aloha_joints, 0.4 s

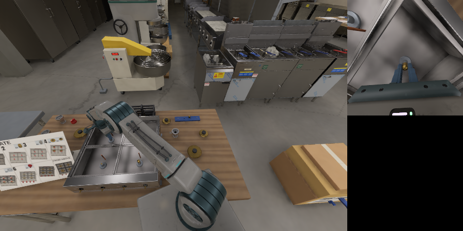R joints -30 68 1 57 -1 55 -86, 636 346 106, -1 0 -100, 89 46 -1, 15. Torso joints 603. Base. Head -21 46. Camera -2 121 855, 64 -25 -72, -36 -93 0
[-0.527, 1.187, 0.025, 1.000, -0.021, 0.965, -1.501, 0.13, 0.603, 0.000, 0.000, 0.000, -0.372, 0.809]

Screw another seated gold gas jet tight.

[-0.607, 1.196, -0.150, 0.993, 0.179, 0.968, -0.659, 0.00, 0.603, 0.000, 0.000, 0.000, -0.372, 0.809]
